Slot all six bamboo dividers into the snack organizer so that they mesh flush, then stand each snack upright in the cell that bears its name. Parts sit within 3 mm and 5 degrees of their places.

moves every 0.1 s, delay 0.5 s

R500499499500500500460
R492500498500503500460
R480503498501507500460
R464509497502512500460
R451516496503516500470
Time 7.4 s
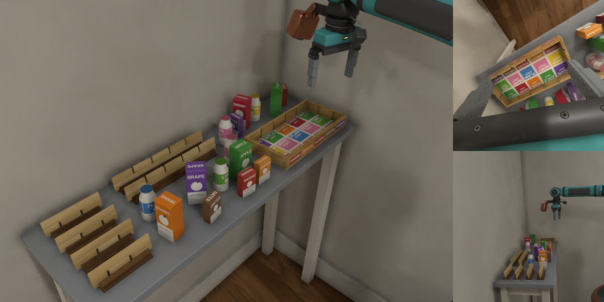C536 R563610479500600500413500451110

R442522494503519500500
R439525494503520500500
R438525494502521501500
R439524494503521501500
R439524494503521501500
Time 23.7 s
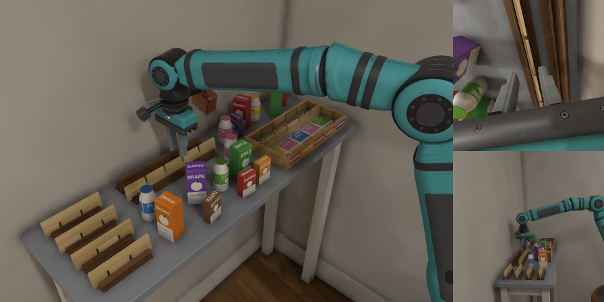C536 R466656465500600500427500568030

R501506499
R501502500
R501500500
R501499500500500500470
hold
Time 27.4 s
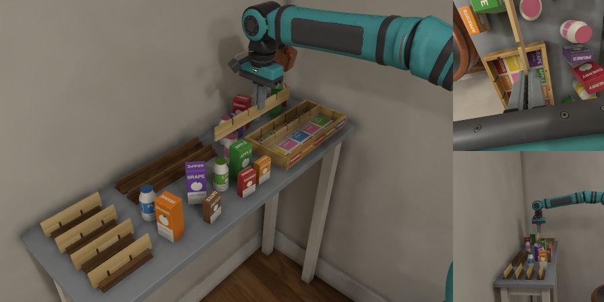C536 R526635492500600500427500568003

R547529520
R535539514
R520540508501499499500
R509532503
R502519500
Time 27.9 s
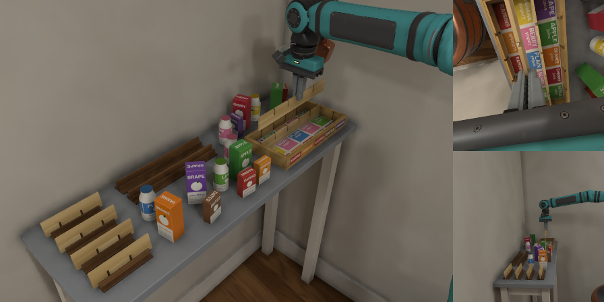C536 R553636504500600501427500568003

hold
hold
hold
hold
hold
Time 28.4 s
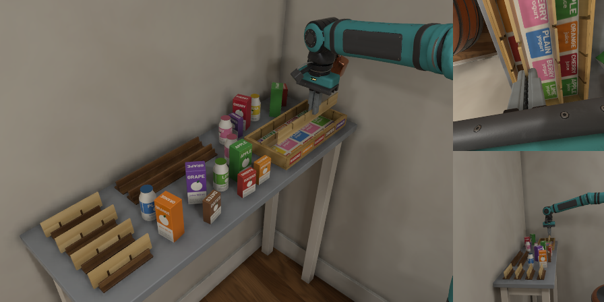C536 R562652508501600501426500567003

R499499499
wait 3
R500502499500501500500
R500506499
R500509499
R500509499
R500507498
R499505498500500501500
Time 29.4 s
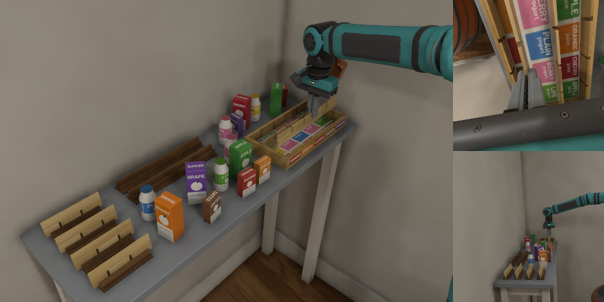C536 R562652508501600501426500567003

R500504498
R500504499499500501500
R500506499
R500508500499500501500
R501512499
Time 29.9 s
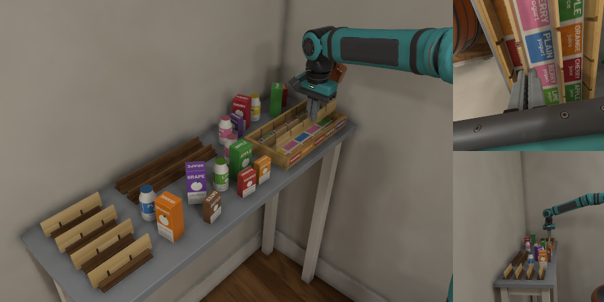C536 R562656508501600501427500568003

R501515499
R500516499
R500514499
R500508499
hold
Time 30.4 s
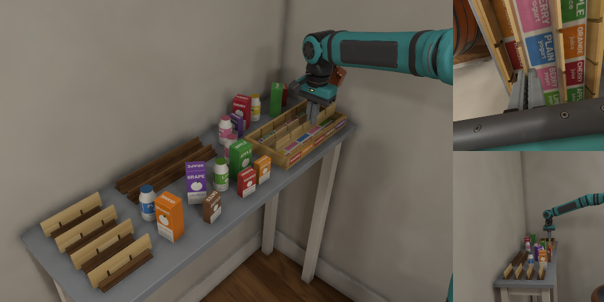C536 R562659508500600500427500568003

R500501499
hold
hold
R500501499500500500515
hold
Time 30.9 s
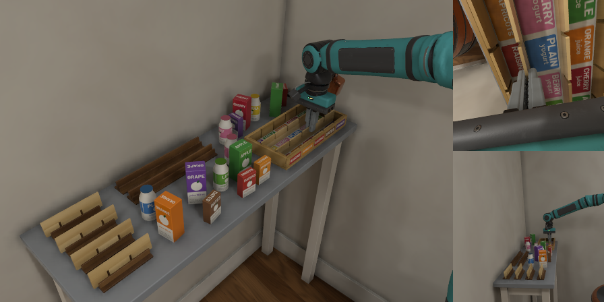C536 R562665508500600500427500568003

hold
R501499499
hold
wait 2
R499483499
R497467497
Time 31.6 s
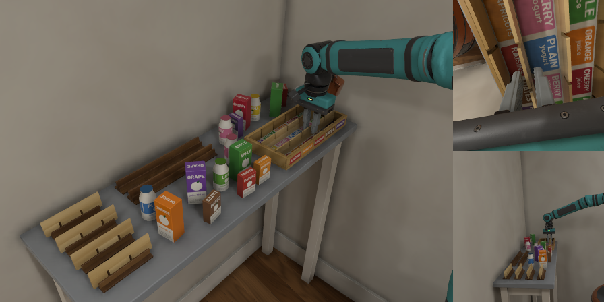C536 R561666508500600500427500568018

R489451493
R481447487500500500512
R468452480
R458462473
R449476468500500501500
R445488466
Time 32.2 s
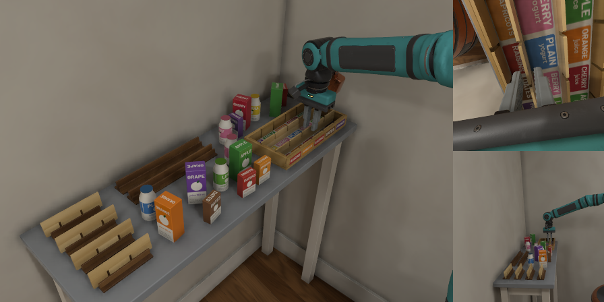C536 R561659507500600500427500568018

R444496465
R444500465500500501500
R444502464
R443503464501499501500
R443503464
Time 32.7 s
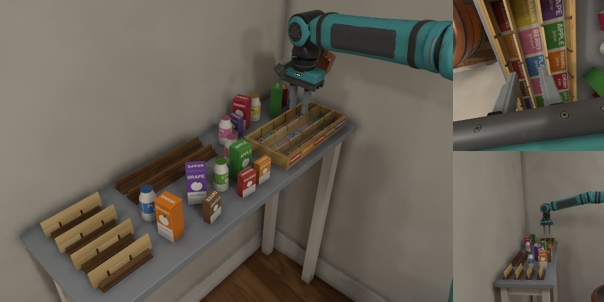C536 R544642497500600500427500568030

R443503465
R444502465
R444502465
R444502465500500501500
R444502465
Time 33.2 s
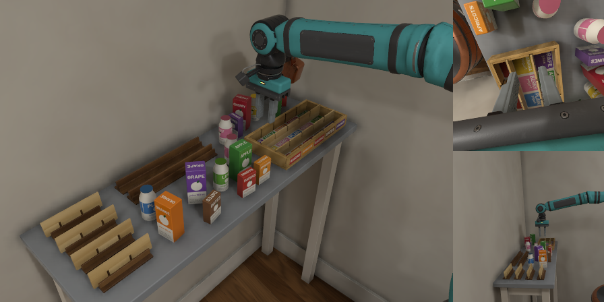C536 R519642482499600501426499568030

R444502465500500502500
R444502465
R444502465
R444502466500500501500
R444502466
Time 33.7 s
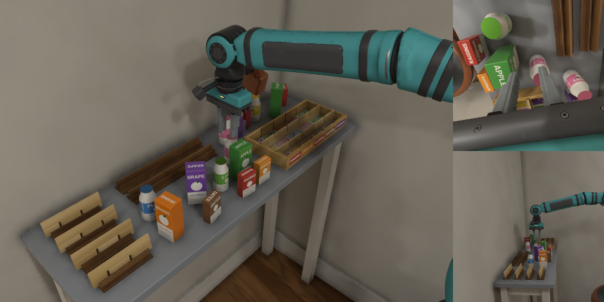C536 R494643466499600502426498567030

R445502465
R445502465500500501500
R444501465
R444501466
R444501465500500501500
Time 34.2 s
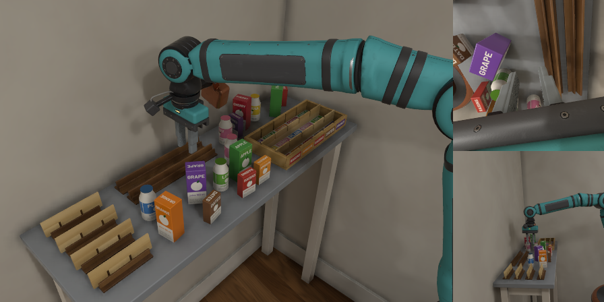C536 R468645450498600502426497568030

R445502465
R445501465
R445502465500500501500
R445504466
R448509468
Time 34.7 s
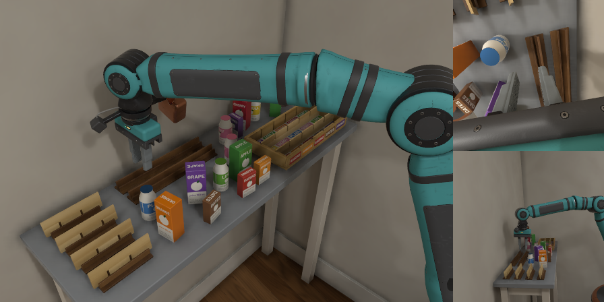C536 R443646435498600503426497568030

R454515472500500501500
R469520480
R484521490
R495514496
R500506499500500501500
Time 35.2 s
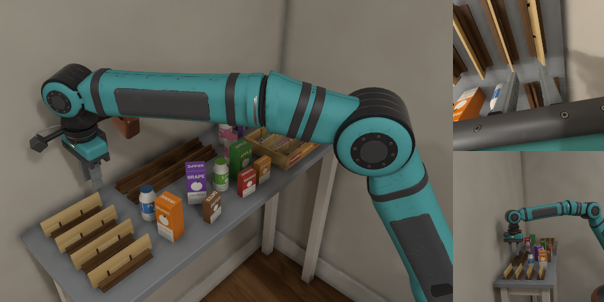C536 R418648419497600503426496568030

hold
R501498500
hold
hold
hold
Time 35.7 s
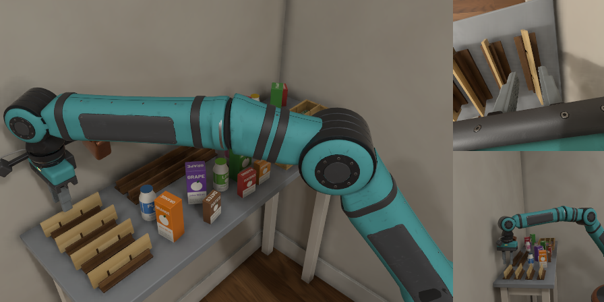C536 R407656413497600503426495568030

R502498500
hold
R502498500
R502498500
hold
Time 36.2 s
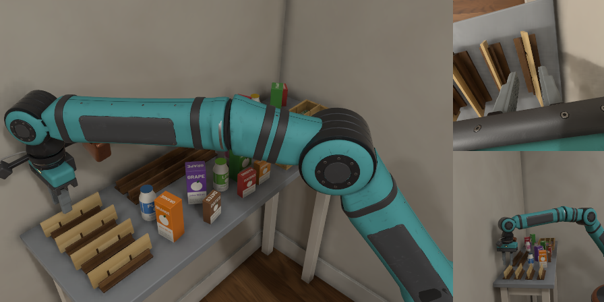C536 R407656413496600504426495568030

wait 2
R501508500
R500517501
R500522501
R500519501
R501512500
R502506500
hold
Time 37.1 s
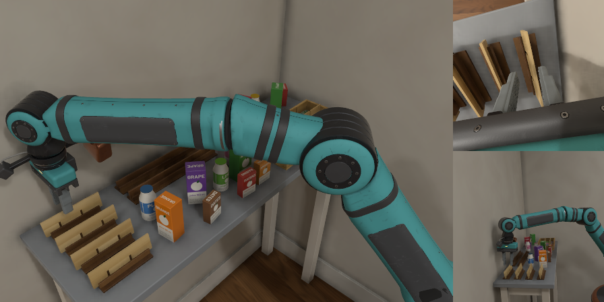C536 R407659413496600504426495568030

hold
hold
R501498499500500500470
hold
hold
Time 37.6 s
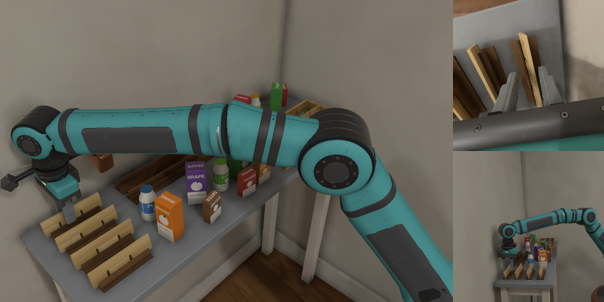C536 R407665414496600504426495568030

hold
hold
hold
hold
hold
R502484499
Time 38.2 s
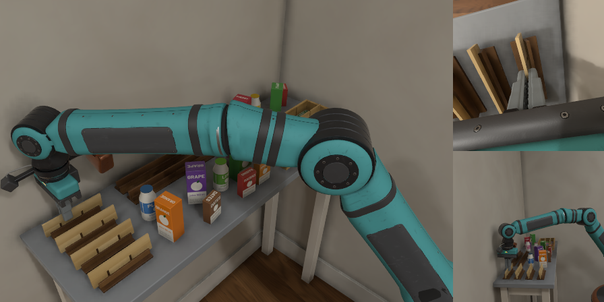C536 R407665413496600504426495568003

R502468499
R504449499
R508440501500499500500
R519440508500496500500
R531447516500492500500
R545464526500488500500
R553479532501485499500
R558491537501484499500
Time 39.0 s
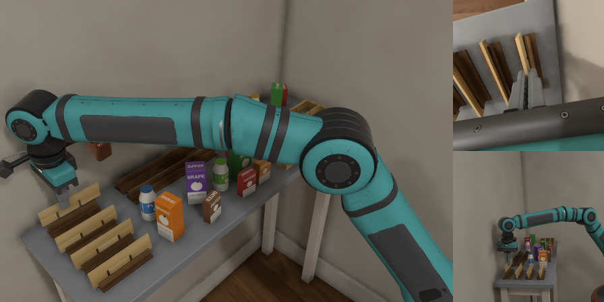C536 R407651413496600504426495567003

R559495537501483499500
R559496537501483499500
R559496537501483499500
R559496537501484499500
R559496537501484499500
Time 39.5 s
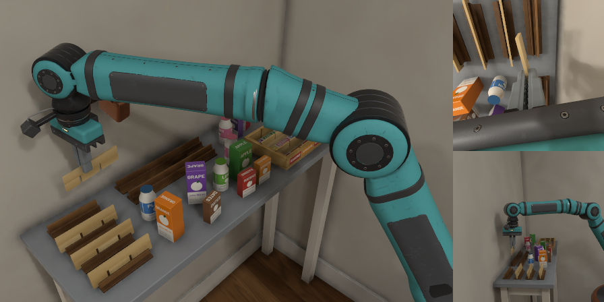C536 R426636425496600503415495553003

R559496537501483499500
R559496537501483499500
R559496538501483500500
R559496538501484500500
R559496537501484499500
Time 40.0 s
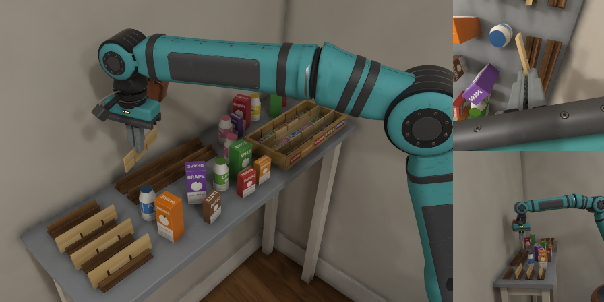C536 R452635442496600503404496529003

R558496537501483499500
R558496537501483499500
R559496537501483499500
R559496537501484499500
R559496537501483499500
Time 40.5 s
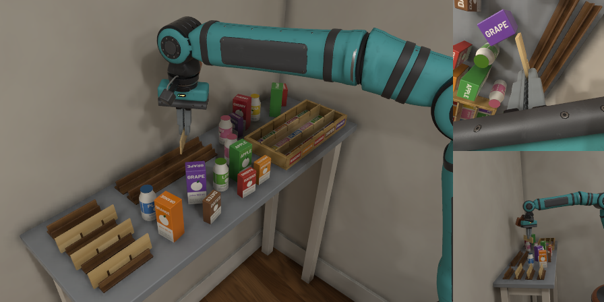C536 R477634459496600503400496503003

R559496537501483499500
R559497537501483499500
R559496537501484499500
R558497537501484499500
R559497537501483499500
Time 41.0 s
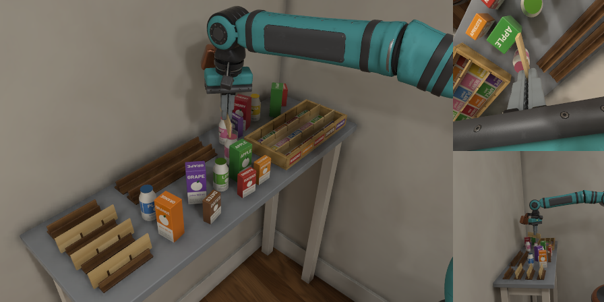C536 R503633476497600502403497477003

R558498537501483499500
R558501537501483499500
R557505536501484499500
R555513534501485499500
R551521532501486499500
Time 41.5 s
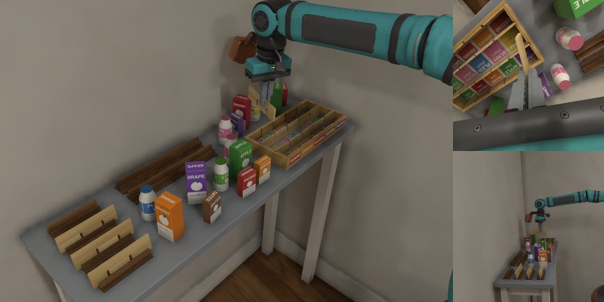C536 R528632493497600502412498452003

R541533526501488499500
R530541519501491499500
R517540510
R507532504
R502518500
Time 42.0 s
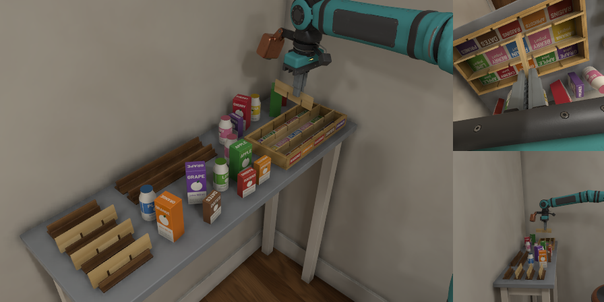C536 R553636509497600502426499432003

hold
hold
hold
hold
hold
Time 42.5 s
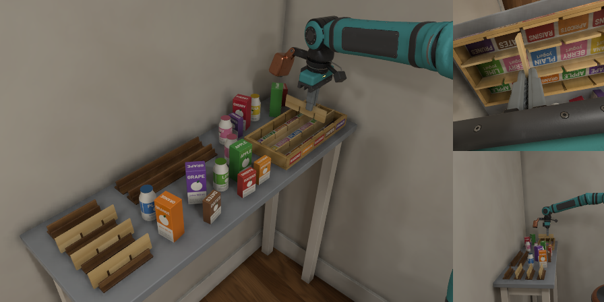C536 R561652514497600503432500427003

R500499499
R499499499
R499500498
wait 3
R501502499
R501506499500500501500
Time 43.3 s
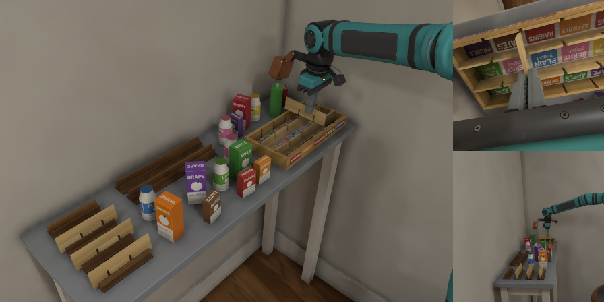C536 R561653514497600503432500427003

R501509499
R501509499
R501507498
R501505498
R501504498499500499500
R500504499498500498500
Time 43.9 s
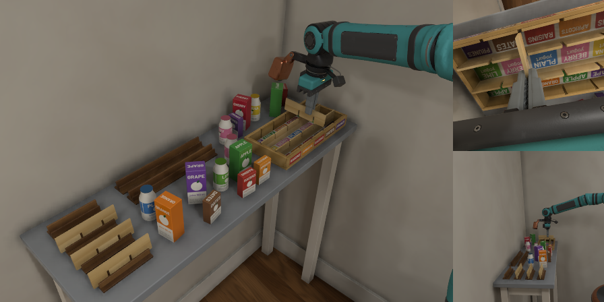C536 R561654514497600503432500427003

R500505500498500498500
R499507500498500498500
R500511500
R500515499
R500516499
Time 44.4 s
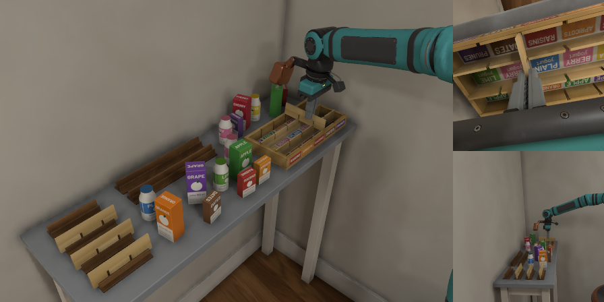C536 R561657513497600502432500427003

R500514499
R500509499
hold
hold
R500501499500500500515
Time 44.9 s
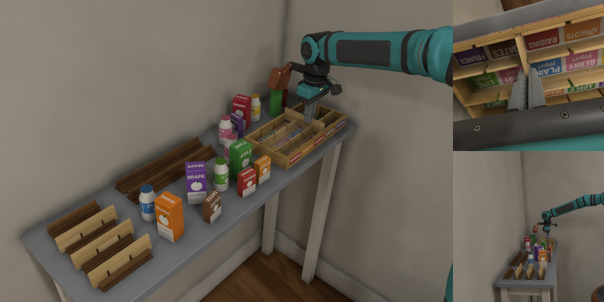C536 R561662514500600500432500427003

hold
hold
hold
hold
hold
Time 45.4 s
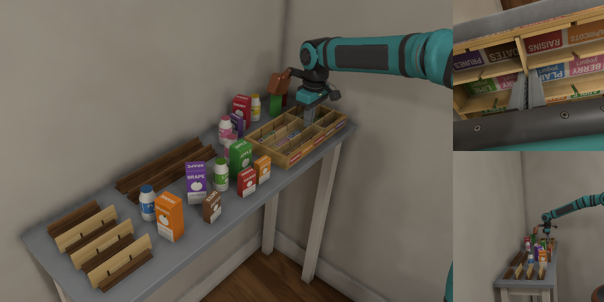C536 R561665514500600500432500427011

R499483498
R497467496500498500500
R488451490501496500500
R479447483500493500512
R466454474500489500500
R457466466500486500500
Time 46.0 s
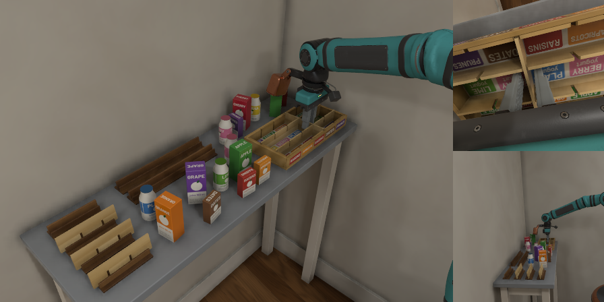C536 R561665514500600500432500427018

R450481461500484500500
R447491459500483500500
R446497458499482500500
R446499458499482500500
R446500458500482500500
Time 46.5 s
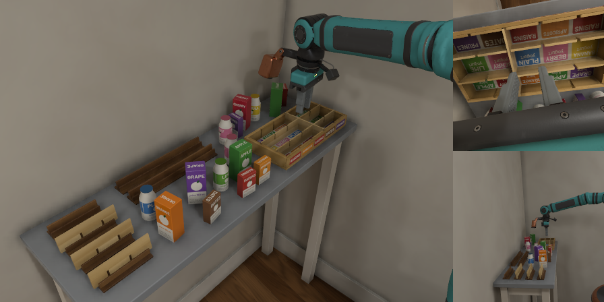C536 R550645505500600501442500419030

R446500458500482501500
R446500458500482501500
R446500458499482501500
R446500458499482500500
R446500458499482500500
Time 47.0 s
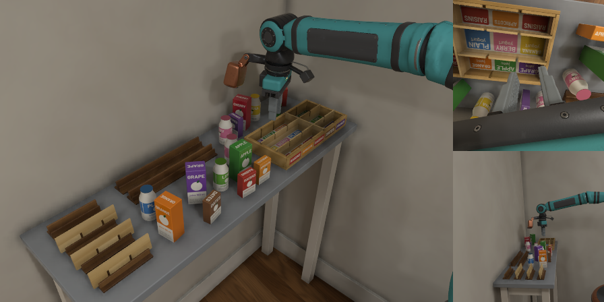C536 R526643487501600501466501406030

R446500458500483501500
R446500459500483501500
R446499458500482501500
R446500459499482500500
R446500459499482500500
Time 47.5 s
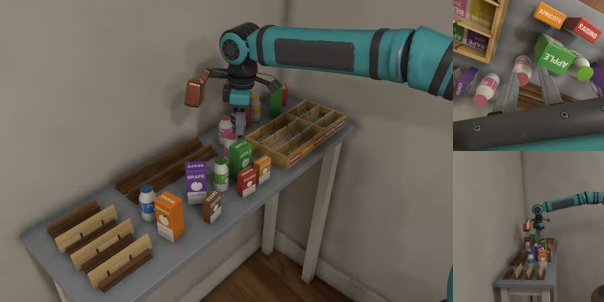C536 R502643468501600501493501400030

R446499459499482500500
R447499458499482501500
R447499458500482501500
R447499459500483501500
R446500459500483500500
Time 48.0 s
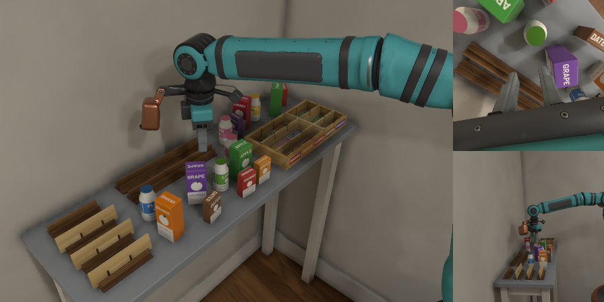C536 R478643450501600501520501402030

R447501459499483500500
R448502459499482500500
R449504460499482501500
R450508461500483501500
R454516464500485501500
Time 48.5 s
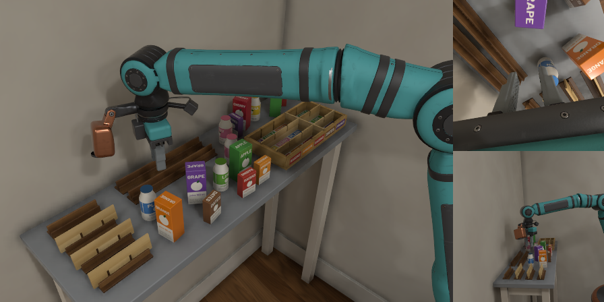C536 R454643431500600501546501411030

R460524468500487500500
R474527479499491500500
R488525489
R497515497
R501506499500500501500
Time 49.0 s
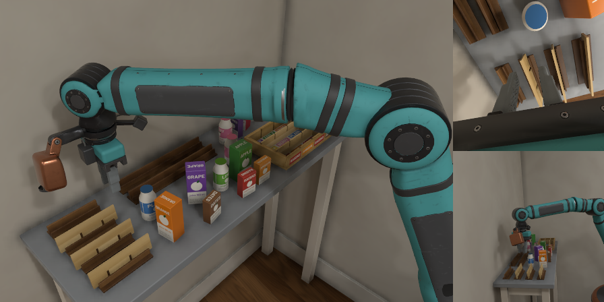C536 R430646414500600501568501427030

hold
hold
hold
hold
hold
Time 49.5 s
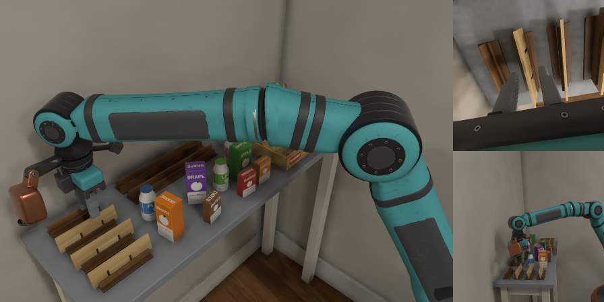C536 R423656408500600500574500432030

R502497500
hold
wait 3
R502508501
R502517502
R502522502
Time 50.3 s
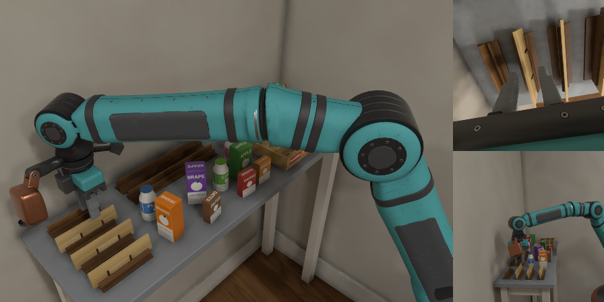C536 R424656408500600500574500432030

R501520500
R501512499
R501506499
hold
hold
R501499500500500500470
